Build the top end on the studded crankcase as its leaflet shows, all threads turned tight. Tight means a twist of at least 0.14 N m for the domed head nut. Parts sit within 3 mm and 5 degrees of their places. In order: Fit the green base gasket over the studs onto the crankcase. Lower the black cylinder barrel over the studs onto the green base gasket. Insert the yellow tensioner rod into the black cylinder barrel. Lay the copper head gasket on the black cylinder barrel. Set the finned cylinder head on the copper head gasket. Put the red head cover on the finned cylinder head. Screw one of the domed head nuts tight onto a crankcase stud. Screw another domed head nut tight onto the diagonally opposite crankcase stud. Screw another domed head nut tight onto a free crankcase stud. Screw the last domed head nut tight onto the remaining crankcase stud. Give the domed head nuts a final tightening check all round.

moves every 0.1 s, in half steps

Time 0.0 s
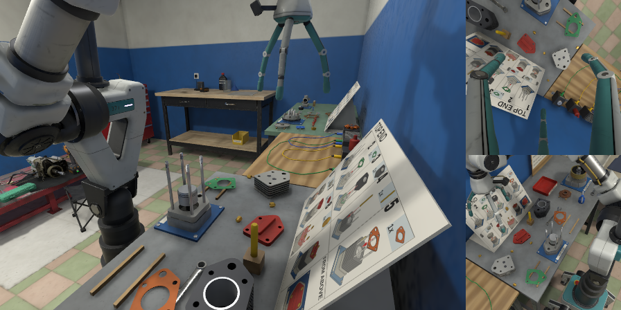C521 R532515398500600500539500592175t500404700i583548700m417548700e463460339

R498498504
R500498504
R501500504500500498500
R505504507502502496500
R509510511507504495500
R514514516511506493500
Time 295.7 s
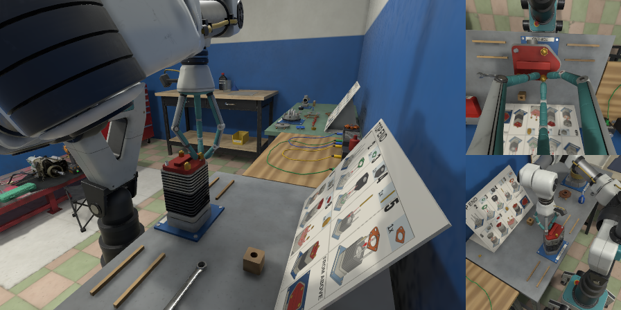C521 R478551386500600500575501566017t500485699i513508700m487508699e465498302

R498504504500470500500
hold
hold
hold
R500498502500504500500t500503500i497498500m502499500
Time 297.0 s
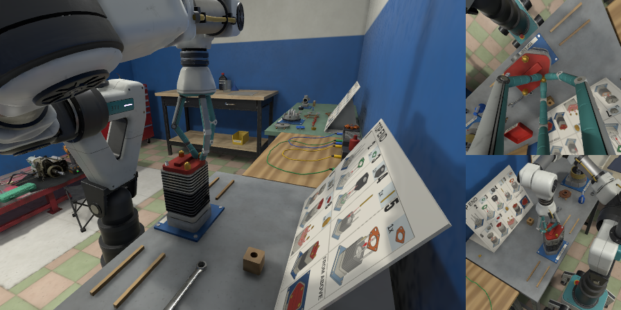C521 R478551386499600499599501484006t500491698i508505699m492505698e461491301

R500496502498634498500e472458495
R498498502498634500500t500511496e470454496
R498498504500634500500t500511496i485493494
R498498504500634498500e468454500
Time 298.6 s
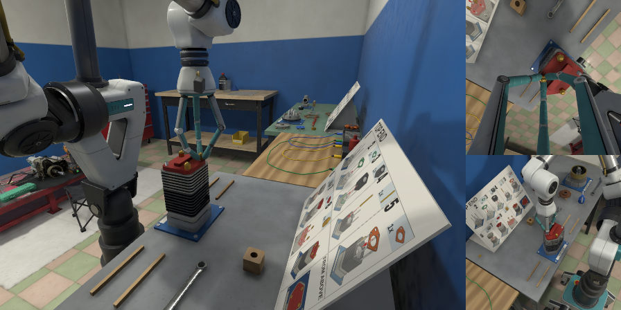C521 R478551386499600499408499540006t500490698i508505699m492505698e438454311

R500500502498630498500e485484508
R500500502500618500500e494496501
R500498504500600500500e503508492
R500498504500566500500
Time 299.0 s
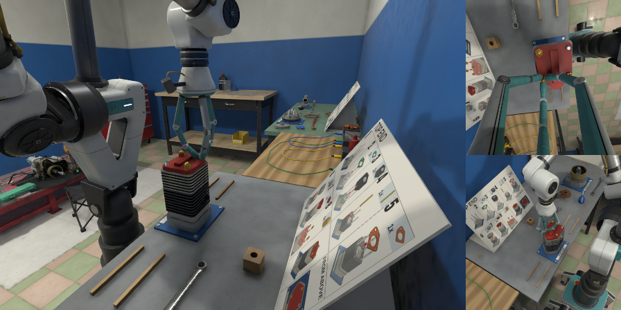C521 R478551386499600500454500589004t500492698i507505699m492504698e436451313

hold
hold
Ri485491493m515492494
hold
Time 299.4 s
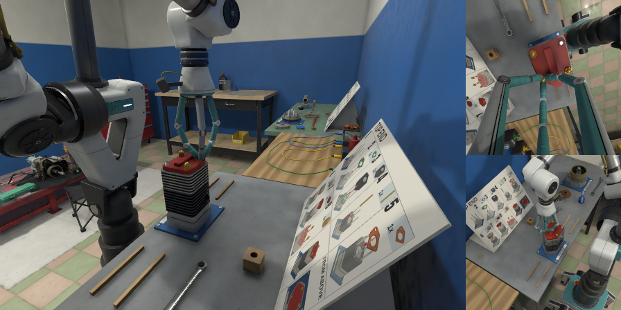C521 R478551386499600500473500596003t500492698i506505698m492504698e436452313

R500496504500494500500t500508498i490493496m511495496
R500492504500472500500t500503499i496497498m504498498
R500488504500442500500t500500499i499500500m500500499
R498486502500408500500t500499500i501501500m499501500
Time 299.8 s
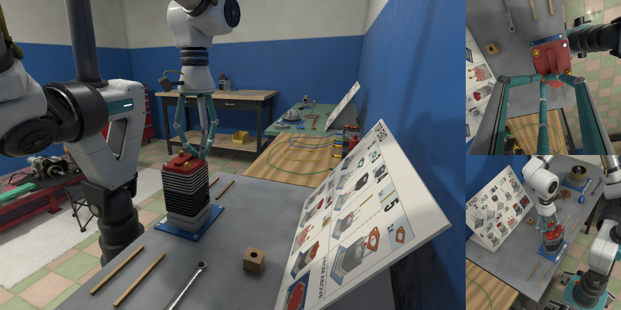C521 R478551386499600500463500593004t500491698i506505699m492504698e437454312

R498486502500384500500t500498500i502501500m498501500
R500492502500372500500t500498500i502501500m498501500
R500496504500368500500i502501500m498501500e536554470
R500498504500366500500
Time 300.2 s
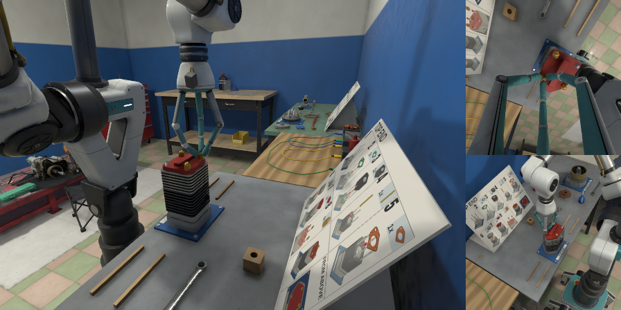C521 R478549386499600500407500536010t500489698i509507699m490505698e444463306

R498498504500364500500
R500500502500364502500t500499501i503501500m499501501e533554478
R500500502500366502500t500498501m498502501
R500498504500366500500t500497501i503501500m498502501
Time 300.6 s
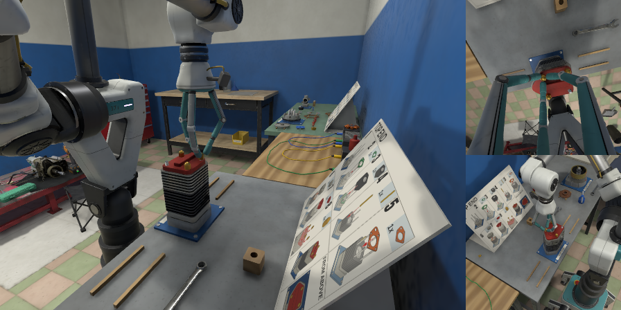C521 R478549386499600499412499453013t500487699i511508699m489506699e450472303

R498498504502366500500e528554485
R498498504502366500500
R498498502500366502500
R500498504500366500500e525548493
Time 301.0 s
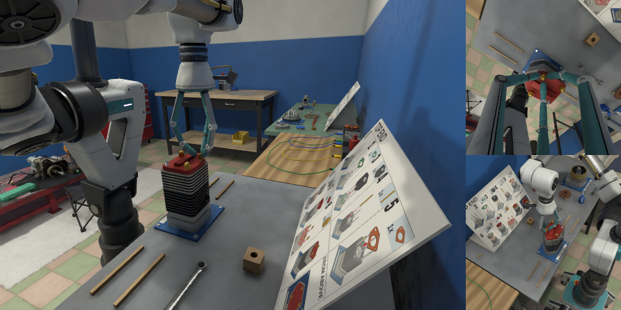C521 R478549386499600500477500403016t500485699i513508699m487507699e456482301

R500500504500366500500
R500498504500366500500t500499500
R498498502500364502500e525552495
R500498502500366502500
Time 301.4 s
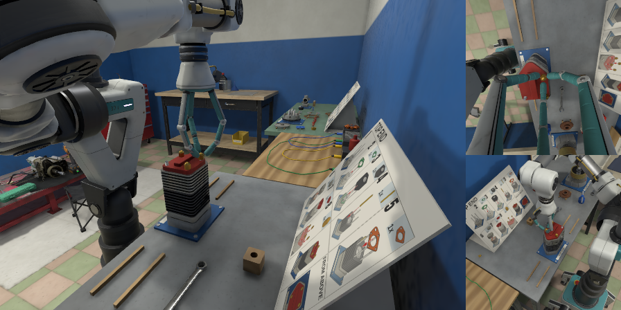C521 R478549386500600500558500418017t500485699i513508699m487507699e461490301

R498498502500366502500e518538500
R500498504500366500500e506518499
R500500504500364500500e499510494
R498502504502364500500e495502493
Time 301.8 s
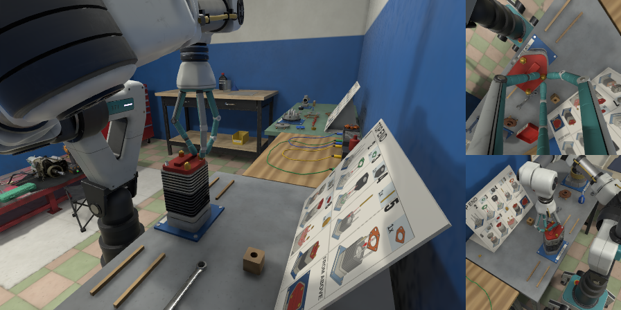C521 R478549386500600499599500490017t500484699i513508699m487507699e464494302

R498508504500368502500
R500510502500380502500e509530495
R500510502500398500500
R498506504500436500500
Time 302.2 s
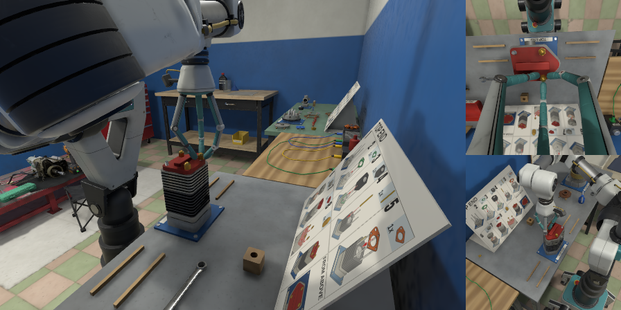C521 R478551386499600499579501562017t500484699i513508699m487507699e465499302

R498502502500470500500
hold
hold
hold
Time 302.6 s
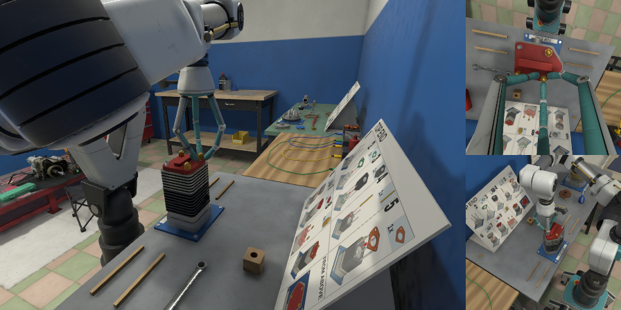C521 R478551386499600500570501572017t500484699i513508699m487507699e466500302

R500498504500504500500t500502500i499499500m501499500
R500498504500512500500t500504500i497497500m503498500
R498498504500534500500t500504500
R498498504498562500500t500504500i497498500m503498500
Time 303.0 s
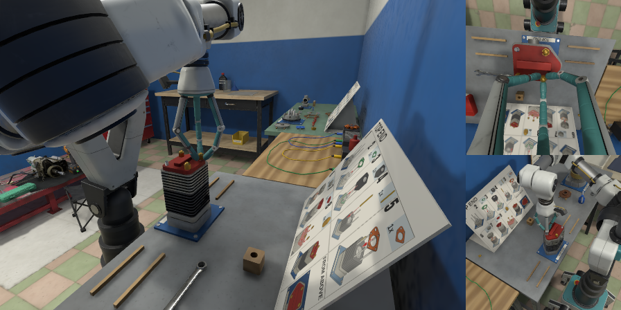C521 R478551386499600500579501562011t500488699i511506699m489506699e466500302

R498498502498592500500t500502499i498499499e481472490
R500498504498616498500t500506497i491495496m509494496
R500498502500628498500t500511495i485492493m515490493e471458490
R498498504500632498500t500512495i484492493m516490492
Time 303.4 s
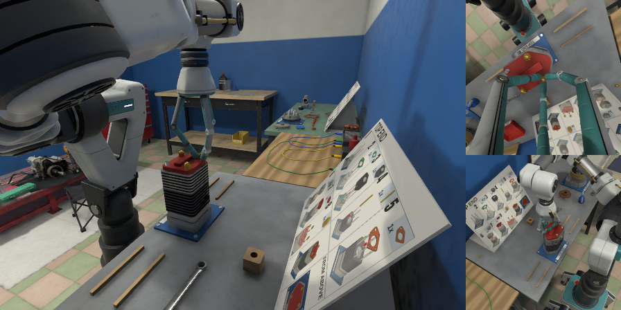C521 R478551386499600499600501505007t500490698i509504698m492505698e463493301

R498496504500634500500t500511496m514492494e471456492
R498496504500634500500t500510497
R500496502500634500500m513491495
R498498502498634498500m513490494e470456498
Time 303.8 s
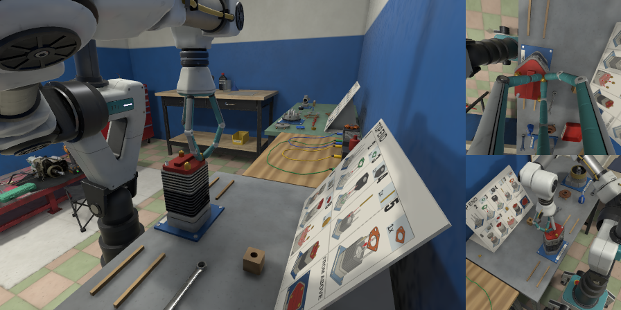C521 R478551386499600500570500429006t500491698i509504698m492505698e458485301

R500498504498634498500
R498498504498634500500e467450504
R500498502500634500500
R500498502500634498500
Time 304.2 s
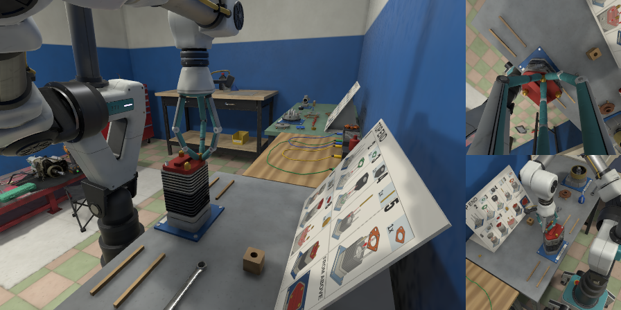C521 R478551386499600500482499402008t500490698i509505698m491505699e453476302

R498498502498634498500i484493494e465452508
R500498504498634500500
R500498504498634500500e464448516
R500498504498632498500
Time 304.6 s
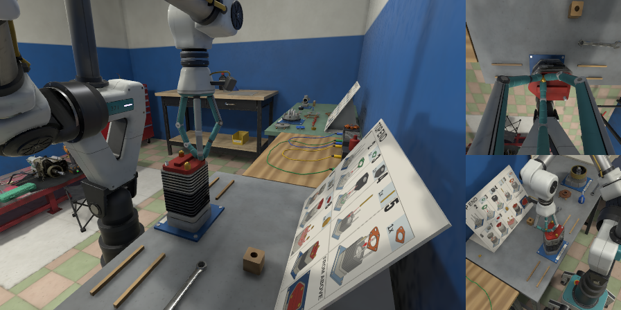C521 R478551386499600499414499448004t500491698i507504698m492504698e447467305

R500496504498632498500
R498496504500634498500e461452521
R500498502500634500500
R498498502500634500500e456446531
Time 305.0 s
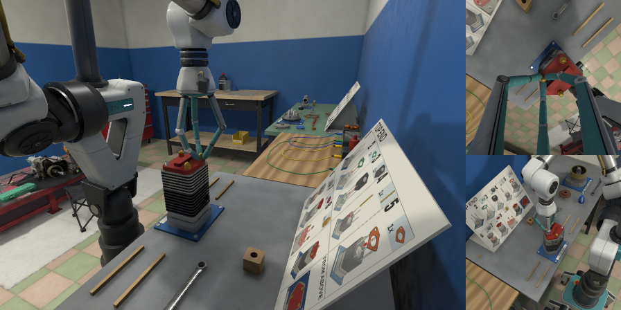C521 R478551386499600500402499519006t500490698i508505698m491504698e440457309

R500498502498634500500t500511496m515491493e464456528
R500498504498632500500e476474517
R500498504498620500500e492494503
R500498502498600498500e497502496
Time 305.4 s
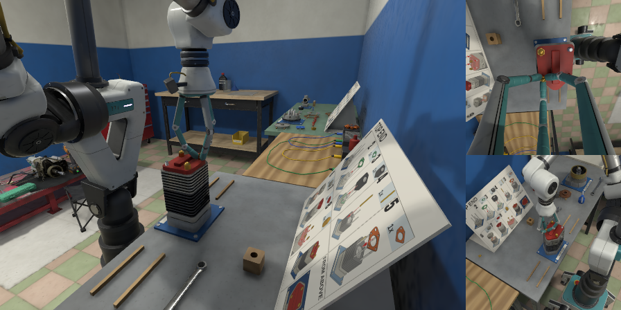C521 R478551386499600500447500585005t500491698i507505698m492504698e436451314

R498498502498564498500
R498498502500530500500t500509497i487492494m514492494
hold
hold
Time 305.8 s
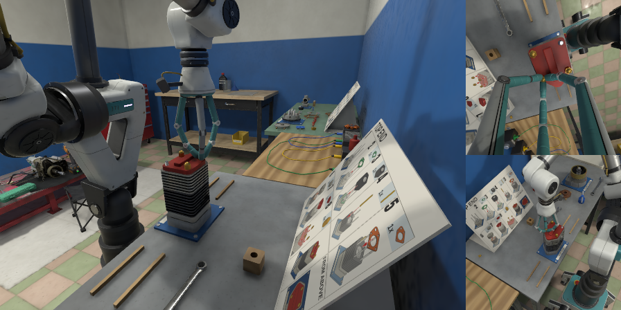C521 R478551386499600500473500596003t500492698i506505698m493503698e435451314

Ri488492495m515493494
R498496504500494500500t500507498i491493497m511494496
R498492504500472500500t500503499i496498498m504498498
R500488504500442500500t500499500i500501500m499500500
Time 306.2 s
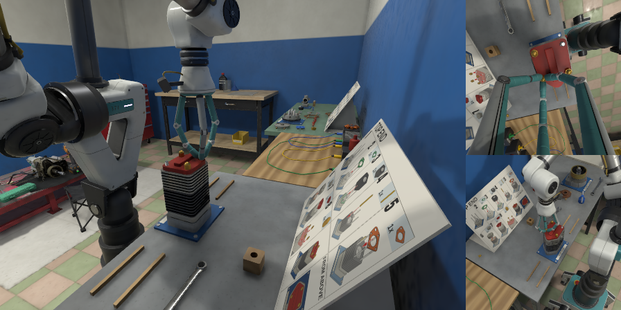C521 R478551386499600500463500593003t500491698i506505698m492503698e436452313

R500486502500408500500t500499500i501501500m499501500
R500486502500384500500t500498500i503501500m498502500
R500492502500370500500
R500496504500366500500e538554470
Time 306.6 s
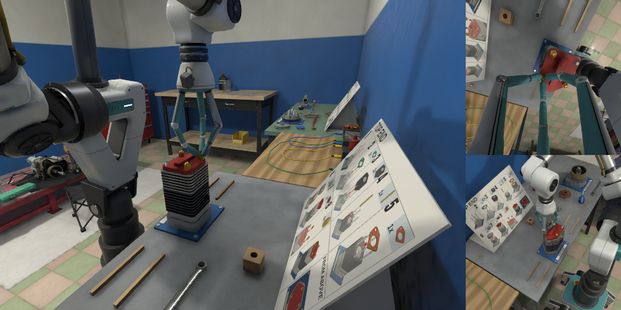C521 R478549386499600499416500554008t500489698i509506698m490505698e442460307

R500498504500366500500t500498500i502501500m498501500
R498498504500366500500t500497501i503501501m498502501e533552476
R498498504500366502500t500497501i503501501m498502501
R500500502500366502500t500498501i503501501e531552480
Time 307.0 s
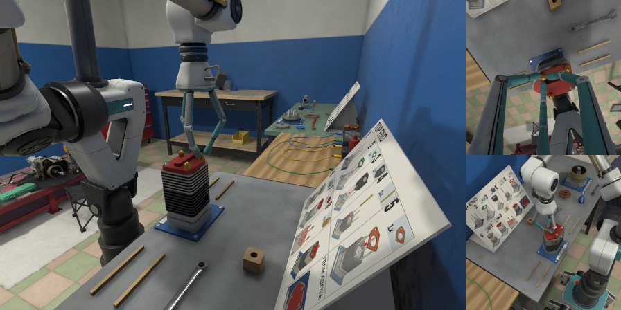C521 R478549386499600499407499463015t500486699i512507699m488507699e448469304

R500500504500366502500t500498501m499501501
R500498504502366500500
R498498504502366500500t500499500e524550485
R498498502500366500500
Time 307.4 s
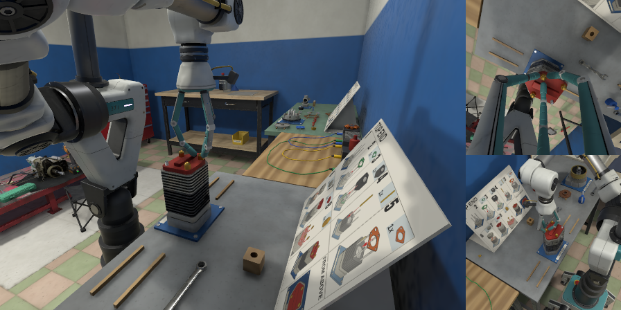C521 R478549386499600500466500406017t500485700i513508699m487508700e454479301

R498498502500366500500
R500498504500364502500
R500500504500366502500e525550493
R500498504500366500500
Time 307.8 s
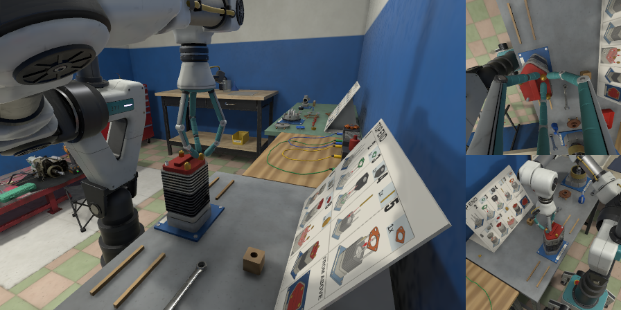C521 R478549386499600499539500408017t500485699i513508699m487508700e460488301

R498498502500366500500
R498498502500364500500e520546498
R500500502500366502500e508520497
R500500504500366502500e504514499
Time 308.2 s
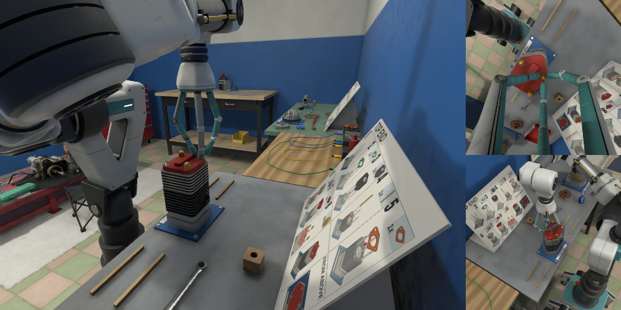C521 R478549386500600499595500469017t500485699i513508699m487508700e463494301

R498500504500366502500
R498506504502368502500e499514492
R500510502502380500500
R500510502500398500500
